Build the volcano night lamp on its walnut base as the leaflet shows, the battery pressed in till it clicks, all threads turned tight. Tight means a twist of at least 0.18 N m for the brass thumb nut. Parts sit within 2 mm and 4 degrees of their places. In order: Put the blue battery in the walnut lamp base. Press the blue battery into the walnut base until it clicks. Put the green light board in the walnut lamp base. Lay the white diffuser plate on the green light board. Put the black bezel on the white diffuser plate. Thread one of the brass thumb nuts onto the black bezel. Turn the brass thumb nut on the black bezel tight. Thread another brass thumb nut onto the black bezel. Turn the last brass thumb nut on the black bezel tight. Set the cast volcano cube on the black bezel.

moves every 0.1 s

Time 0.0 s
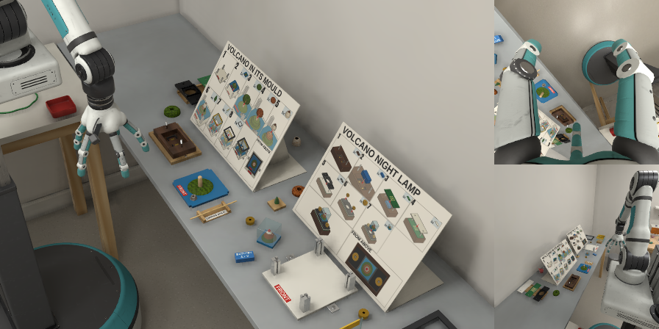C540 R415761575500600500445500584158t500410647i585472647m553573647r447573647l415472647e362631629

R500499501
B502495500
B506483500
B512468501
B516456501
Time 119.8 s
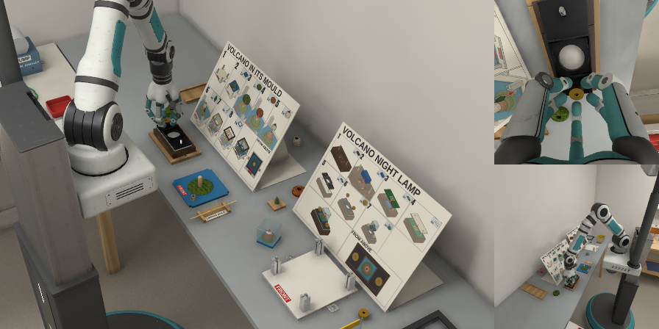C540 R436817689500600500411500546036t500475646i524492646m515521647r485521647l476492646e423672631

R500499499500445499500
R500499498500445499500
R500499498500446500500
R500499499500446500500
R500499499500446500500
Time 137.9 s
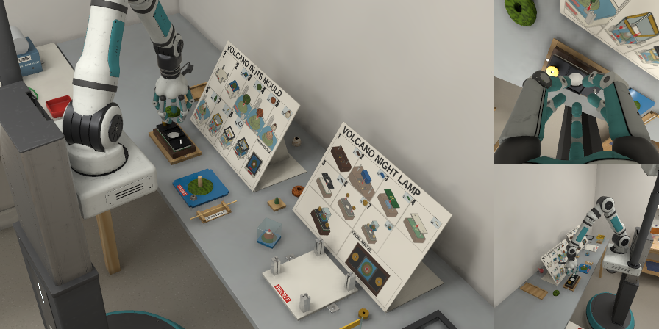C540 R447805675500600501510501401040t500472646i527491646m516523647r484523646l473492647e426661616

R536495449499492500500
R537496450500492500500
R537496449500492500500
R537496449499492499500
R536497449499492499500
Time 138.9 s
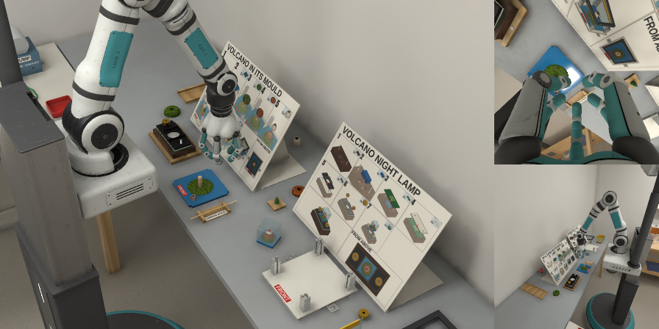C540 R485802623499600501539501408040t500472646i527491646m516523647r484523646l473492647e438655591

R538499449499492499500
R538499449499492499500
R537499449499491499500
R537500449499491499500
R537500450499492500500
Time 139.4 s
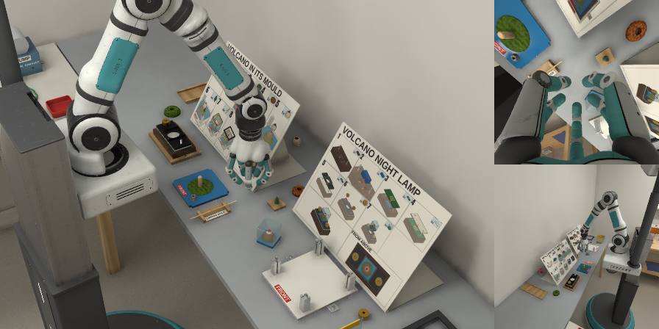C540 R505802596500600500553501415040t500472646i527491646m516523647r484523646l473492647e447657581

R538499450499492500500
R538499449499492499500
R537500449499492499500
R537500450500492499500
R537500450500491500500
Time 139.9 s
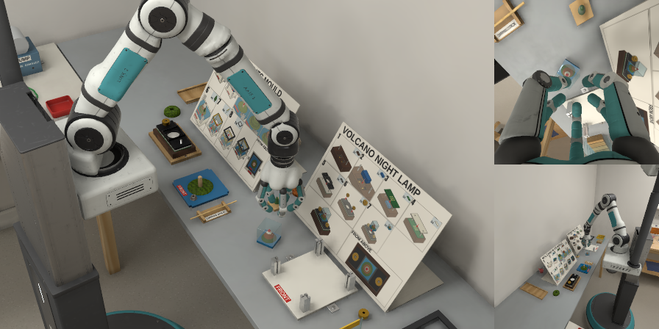C540 R525802570500600501565501424040t500472646i527491646m516523647r484523646l473492647e458662571

R537499450499491500500
R537499450499492499500
R536500450499492499500
R536501450499492499500
R536502451499492500500
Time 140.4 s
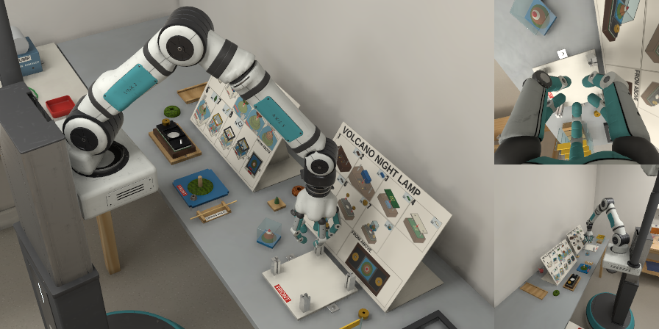C540 R544802543499600500576501435040t500472646i527491646m516523647r484523646l473492647e470673559

R536505451499492500500
R535508451500492499500
R534512452500492499500
R533515453499492499500
R530518458499493499500
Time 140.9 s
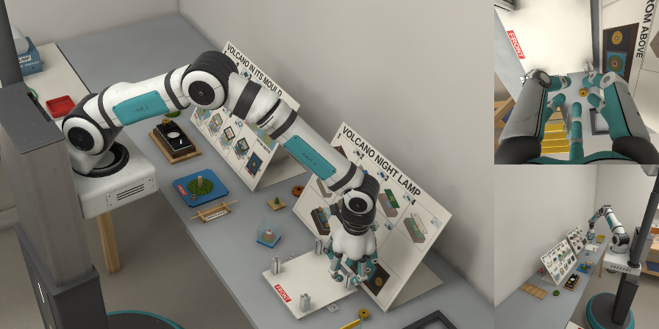C540 R564808517499600500585501447040t500472646i527491646m516523647r484523646l473492647e482692546

R525518465499493499500
R519515473499495499500
R514511480500496499500
R507506489
hold
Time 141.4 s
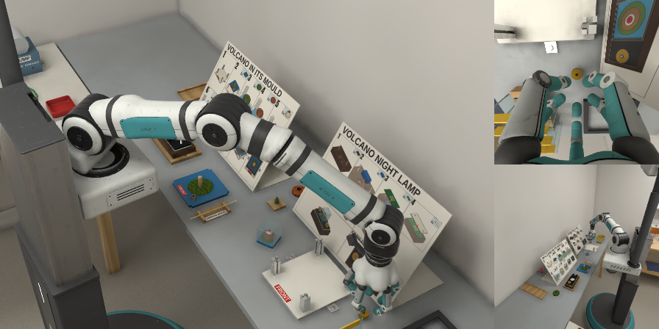C540 R573816503499600501589501455040t500472646i527491646m516523647r484523646l473492647e488711539

R499498501
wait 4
R499498501
hold
hold
R498499501
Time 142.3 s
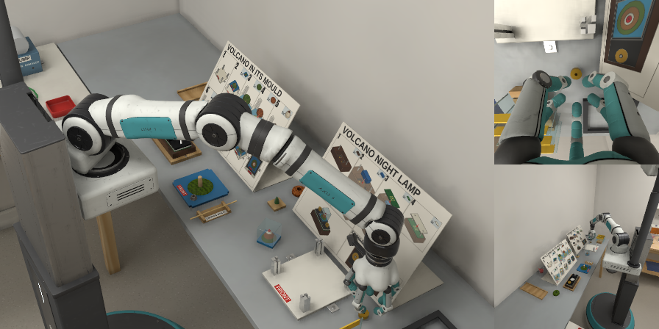C540 R574815503500600500589500455040t500472646i527491646m516523647r484523646l473492647e488711539

hold
R498502502
R496509504
R494516505499499500500
R494520505
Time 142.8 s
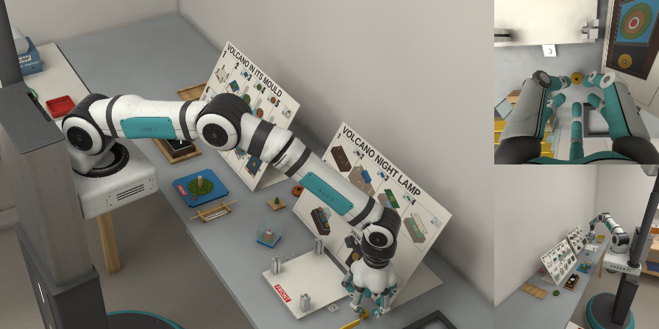C540 R572820505500600500589500455040t500472646i527491646m516523647r484523646l473492647e488711540

R496520504
R497519502
R498516500
R499511500
R499506500
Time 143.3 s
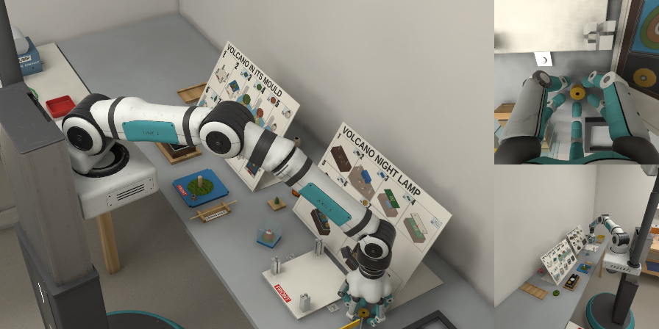C540 R572829506499600499590500455040t500472646i527491646m516523647r484523646l473492647e489716540

hold
R498500500
hold
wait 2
R499498500501500499500i499500500m500499500r500499500l502500500
Rt500504500i496501500m498496500r502496500l505501500
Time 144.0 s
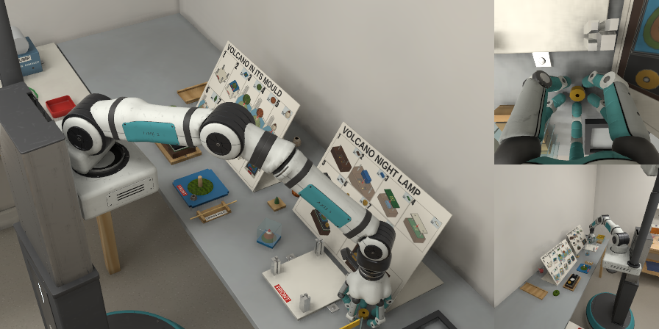C540 R572830506500600500590500455040t500472646i527491646m516523647r484523646l473492647e489717539

hold
R499499501t500504500i495502500m497496500r503496500l505502500
Rt500504500i495502500m497496500r503496500l505502500
Rt500504500i495502500m497496500r503496500l505502500
Rt500504500i495502500m497496500r503496500l505502500
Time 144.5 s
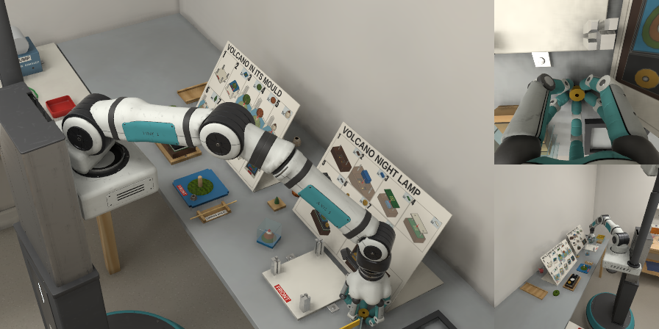C540 R572830506500600500589500455027t500478646i520494647m512517647r487517647l481494647e489717539

Rt500504500i495501500m497496500r503496500l506502500
Rt500504501i499500500m500499500r503496500l501500500
Rt500499500i500500499m500500499r503496500l501500499
Rt500503498i494502497m496494497r503496497l507502496
Rt500507496i488504494m492490494r505493494l513504494
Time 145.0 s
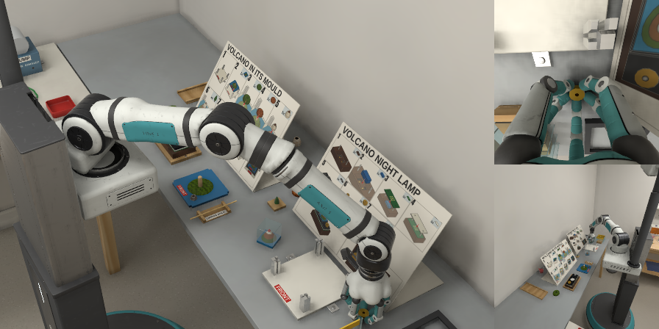C540 R572830506500600500589500455022t500480647i519494647m512516647r490514647l483494647e489717539

Rt500508496i487504494m492490494r505493494
hold
Rr505492495l512504494
Rm494489494
Ri488504494
Rt500507496i487504494r506492495l512505493
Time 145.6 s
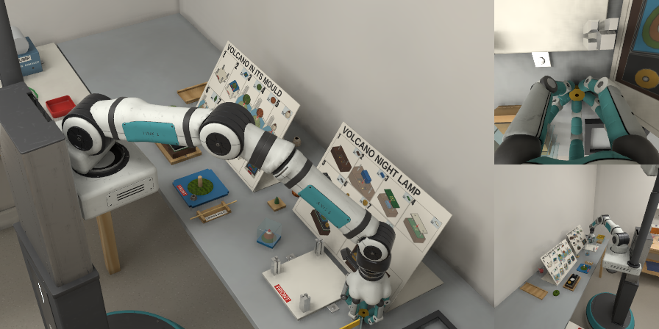C540 R572830506500600500590500455020t500481646i518494647m511515647r490514646l484495647e489717539

Rt500508496m493489494l513505493
Ri487504493r506491495
Rm493488493
R499496500i486504492r506490494
R499487500t500508496l514505493
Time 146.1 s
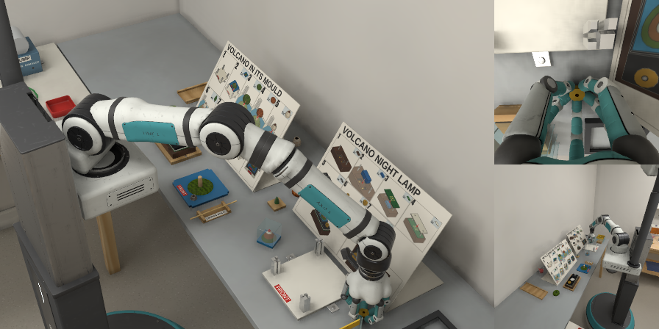C540 R572829506500600500590500455020t500482646i518494647m511515647r491514646l484495647e489716539

R498476501500498500500m492487493
R495464505500488500500i486505492r506489493l514505492
R491457511500477500500t500509495i485505492m492487492
R483454520500469500500l515505491
R475456529500465501500
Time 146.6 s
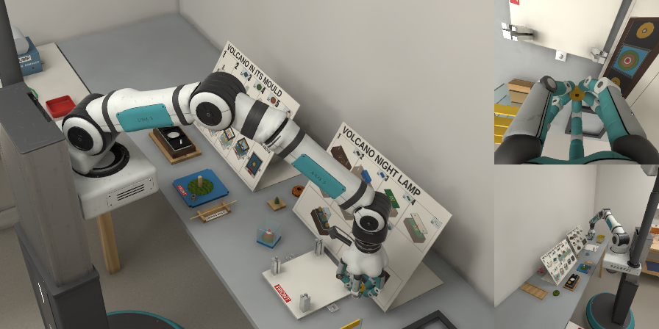C540 R567810512501600500599499490019t500482646i518494647m511515647r491513646l484495647e485700543

R470461535500464501500
R468467539500464500500
R465474542500464500500
R463481545500464501500
R462487546500464501500
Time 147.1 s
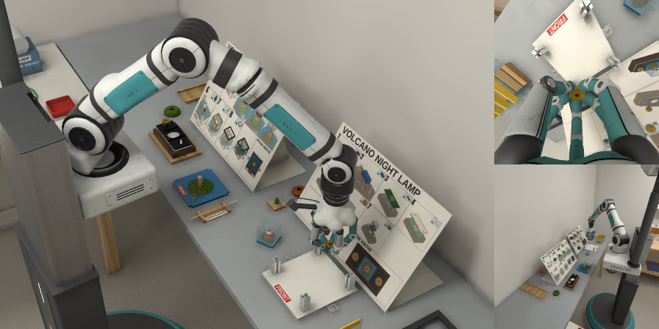C540 R550796534501600500584500553019t500482646i518494647m511515647r491513646l484495647e471675554

R462492547500464501500
R461495547501464501500
R461497547501464501500
R461498546500464500500
R461499547500464500500
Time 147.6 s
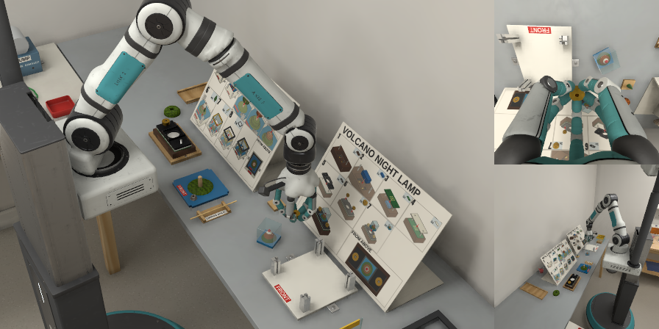C540 R530794559501600500533500594019t500482646i518494647m511515647r491513646l484495647e457662566

R461499547500464501500m493486491l514505492
R461499546501464501500
R462499546501464501500
R462499546501464500500
R462499546501464500500
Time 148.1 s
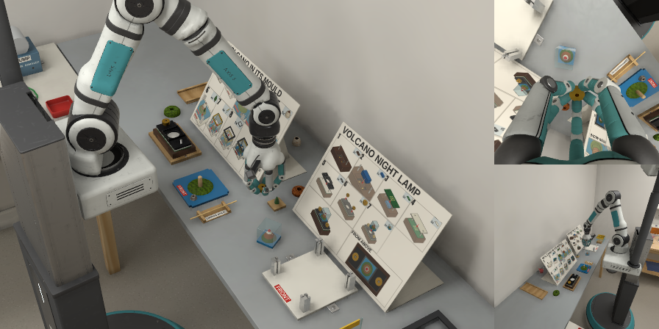C540 R512794581500600500473500596019t500482646i518494647m511515647r491513646l484495647e444655575

R461499546500464501500
R462500546500465500500
R462500546501465500500
R462502546501464501500
R463503546501464501500
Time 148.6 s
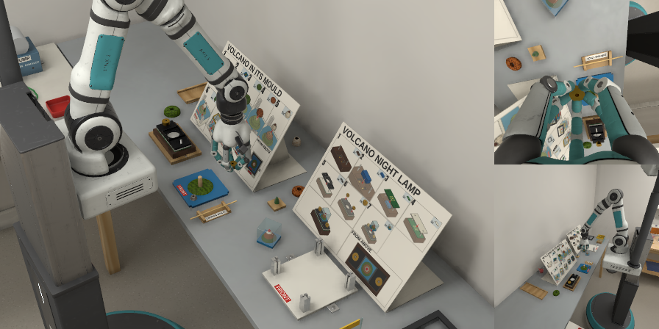C540 R491795606500600499420501560019t500482646i518494647m511515647r491513646l484495647e434652582

R463505546501464501500
R463507545501464501500
R463509545501464501500
R463510546501464501500t501509495i484506491m493486492r505489494
R463511546501465500500
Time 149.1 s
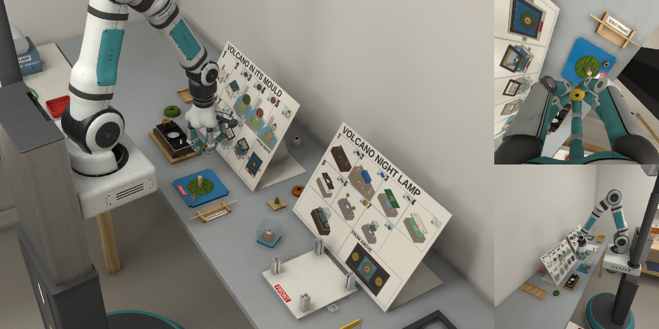C540 R469800633500600499400500490019t500482646i518494647m511514647r491513646l484495647e430652591

R464512545501465500500
R464513545501464501500
R464513545501465501500
R467512541501468501500
R472510535501472501500
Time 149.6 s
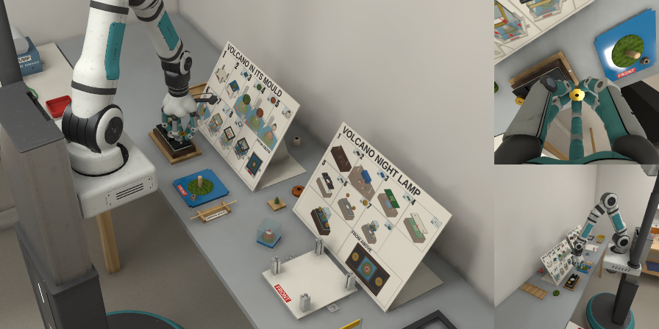C540 R451807656501600499425500433019t500482646i518494647m511514647r490513646l484495647e427657607

R478507527501478501500
R484505520501484501500
R492503510501492501500
hold
R500499499501500500500
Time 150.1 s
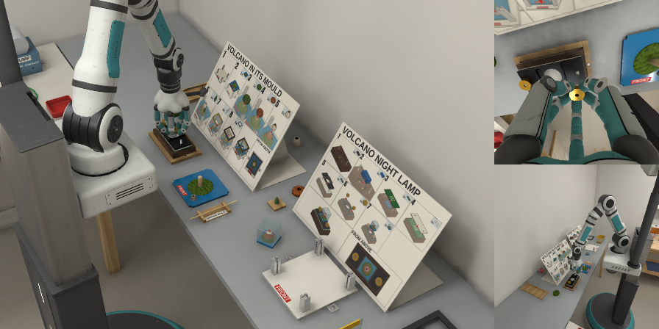C540 R445809664500600500440500420019t500482646i518494647m511514647r490513646l484495647e426660613

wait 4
R501499498
hold
hold
R500499498
hold
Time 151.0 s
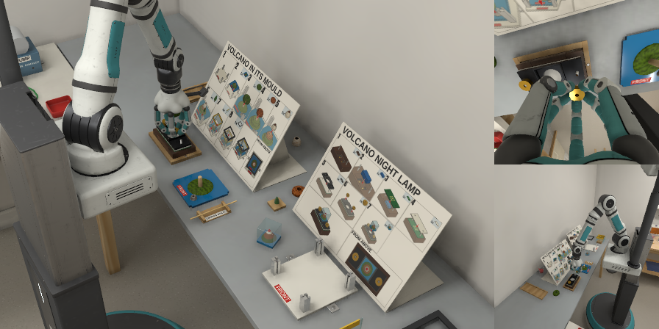C540 R446809664500600500440500420019t500482646i518494647m511514647r490513646l484495647e426660613

hold
R504503500
R508508501
R510511501
R509511501
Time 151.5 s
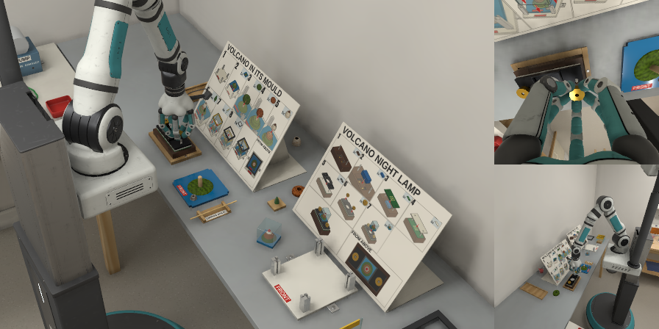C540 R449813664500600500440500420019t500482646i518494647m511514647r490513646l484495647e428662616

R505509500t501510495m493487493r505489494
R501506499
R500504499
R500503499t501509496m492486492
R500503499t501509496l513506493
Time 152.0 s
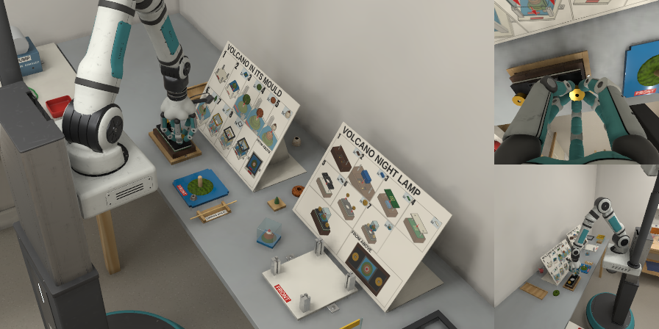C540 R450816665500600500440500420020t500482646i518494647m511515647r490513646l484495647e430664619

R500504499t501509495
R499504498t501510495
R499504498t501510495
Rt501510495l514505492
Rt501510495
Rt501510495
Rt501510495
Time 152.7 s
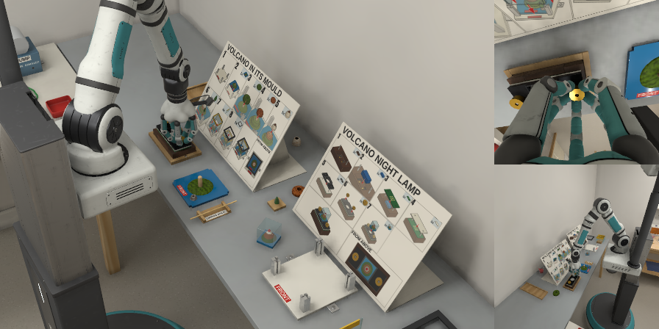C540 R450818665500600500440500420019t500482646i518494647m511515647r490513646l484495647e431665620

R500500498500504500500t501510495
R500500498500522500500t501510495
R500500498500542500500t501510495i484505491
R500500498500552501500t501510495
R500500498500555501500t501510495
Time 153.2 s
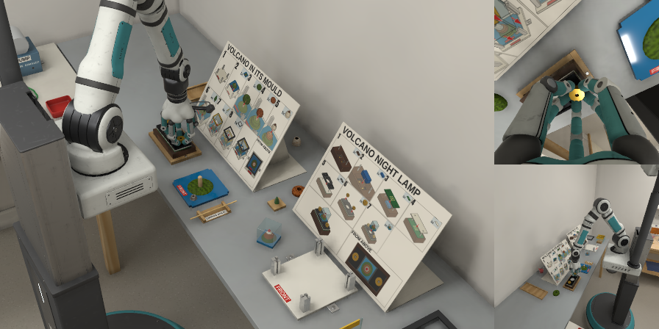C540 R450818665500600500409500459019t500482646i518494647m511514647r490513646l484495647e431665620

R500500498500555500500t501510495m493487492
R500500497500555500500t501510495
R499500497500555500500t501510495
R499500497500555500500t501510495
R499500497500554500500t501510495
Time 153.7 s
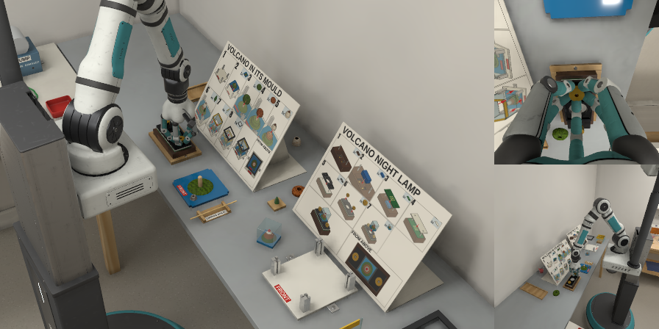C540 R450818665500600501416500554019t500482646i517494647m511515647r490513646l483495647e431665620

R499500497500554501500t501510495
R499500497500555501500t501510495
R499500497499555501500t501510495l514506492
R499500498499555500500t501510494
R498500498500555500500t501510494
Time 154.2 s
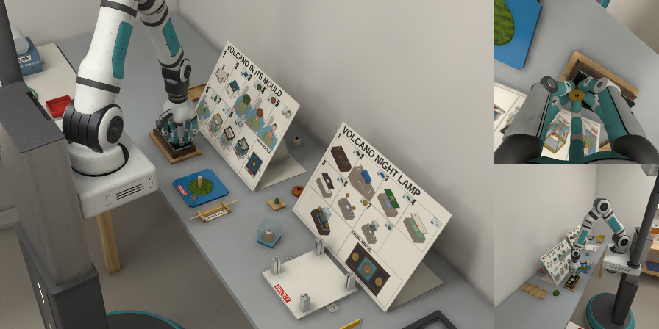C540 R450818665500600500499500600020t500482646i517494647m511515647r490513646l483495647e431665620

R498500498500555500500t501510495
R499500498500555501500
R498500498500555501500
R498500498500555500500
R498500498500554500500
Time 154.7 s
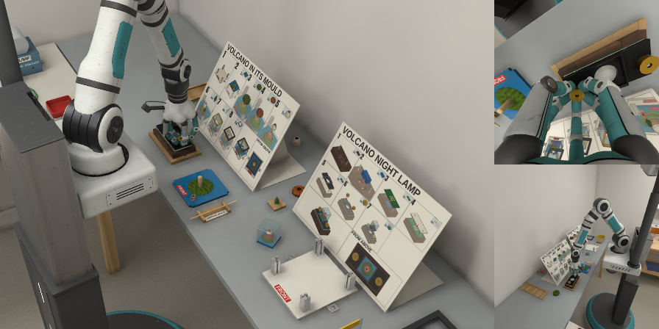C540 R450818664500600500584500555020t500482646i517495647m511515647r490514646l483495647e431665620

R499500499500554501500
R499500499500555501500
R499500499500555500500
R499500499500555500500
R499500499501555500500
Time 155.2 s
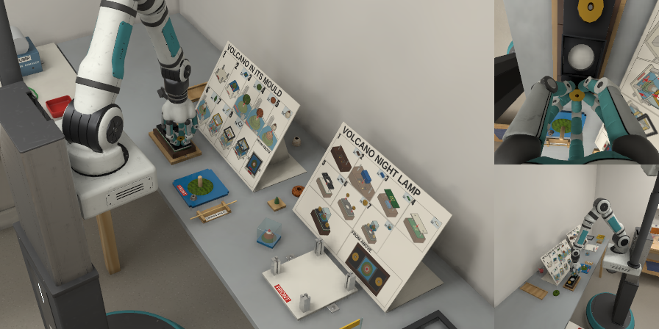C540 R450818664500600500592500460020t500482646i517495647m511515647r490514646l483496647e431665620

R499500499501555500500
R499500499500555500500
R499501499500555500500
R499501499500554500500
R500500499500554500500t501509495i485505492l514504493
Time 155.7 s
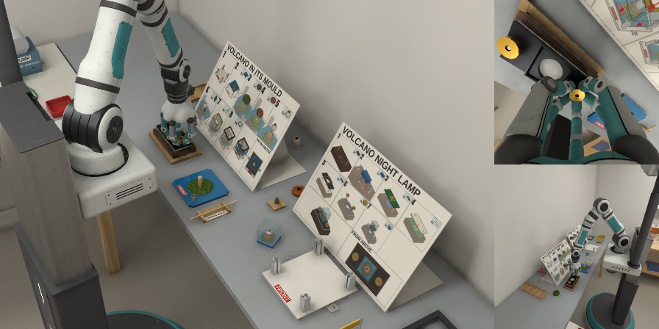C540 R450818664500600500526500404020t500482646i517494647m511515647r490514646l484495647e431665621

R500500499500541500500
R500500498501520500500
hold
R500500499500501500500
hold
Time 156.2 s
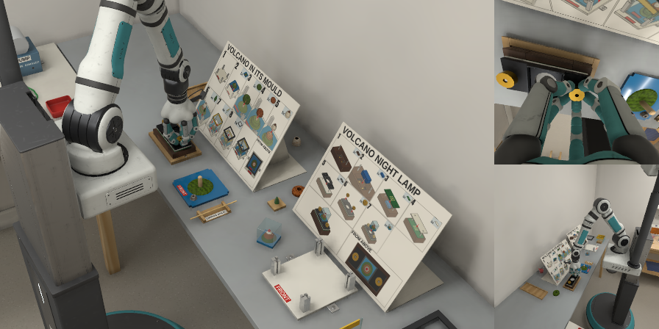C540 R450818665500600500480500402020t500482646i518494647m511515647r490513646l484495647e431665620

Rt501509495m494487493l513505493
Rt501505498i493503497m497494497r503495497l507502497
Rt500499500i500500501m499500500r500500501l500500501
R500501499500495500500i501500500m500501500r499500500l499500500
R500501499500487500500t500499500r499500500
R500499499500473500500i500500499m501500500r499501499l499500499
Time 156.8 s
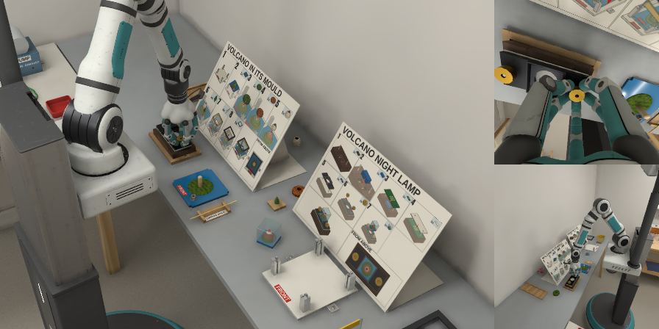C540 R450819665500600500493500400023t500480646i520494647m511517647r489514647l482494648e431666621

R500498499500458500500t500499499i501499499m502501499l499500499
R500497499501449500500t500495500i505497499m504504499r497505499l495499499
R500497499501446500500t500494500i506497499r496507500l493498499
R500497498500446500500i504499500l495498500
R500498498500446500500t500499500r499503500
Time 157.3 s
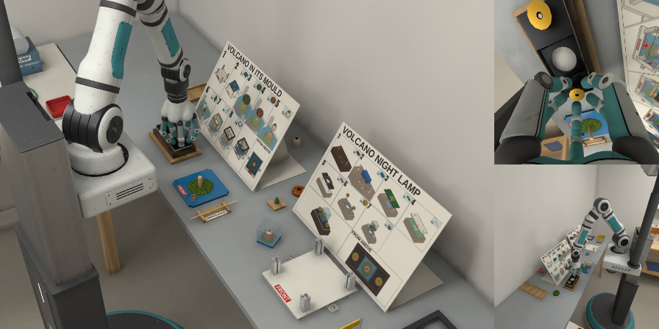C540 R450818664500600500570500428035t500474646i525492646m515520646r485520646l476492647e431665620

R500498499500446500500
R500499499500446500500i499500500r500499500
R499499499500446500500
R499499498500446500500
R500499498500446500500
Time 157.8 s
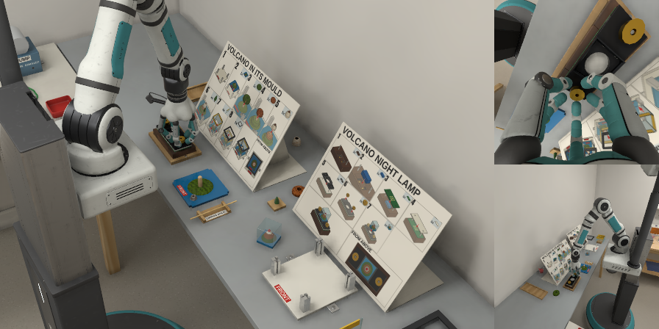C540 R450817664500600500596500529035t500475646i524492646m515521646r485520646l476492647e430665620

R500499499500446500500
R500500499500446500500
R500500499500446500500
R500499499500446500500
R500498499501446500500
